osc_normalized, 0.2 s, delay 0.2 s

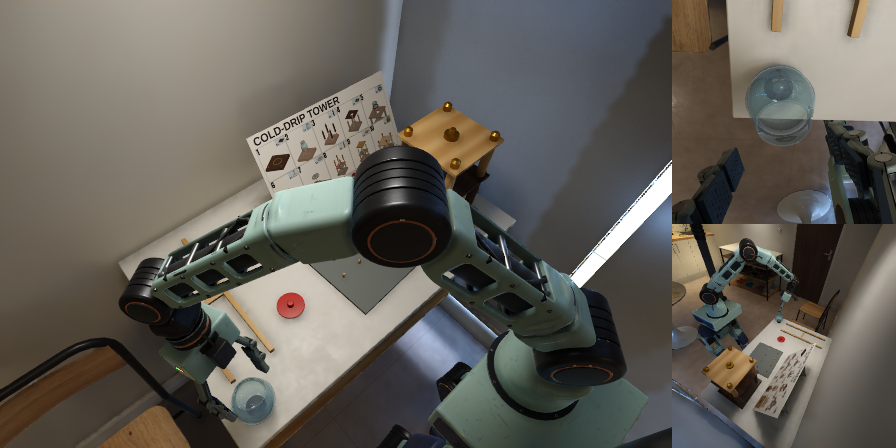R 348 368 149, -32 -10 -94, 32 -95 0, 82. Base. Camera 79 401 914, 45 -41 -80, -67 -75 1

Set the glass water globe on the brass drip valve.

[-0.001, -0.011, -0.087, 0.000, 0.000, 0.000, -0.20, 0.000, 0.000, 0.000]
